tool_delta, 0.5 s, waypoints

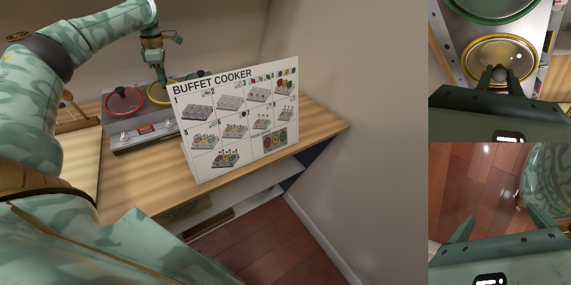R 276 901 -244, -13 97 -22, -87 0 49, 110. L -200 304 573, 1 100 0, 14 0 -99, 31. Base. Head 30 50. Camera 1308, 0 77 64, 100 0 0

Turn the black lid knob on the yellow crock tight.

R500500500500500500500 L498500509499500505540 B500500500
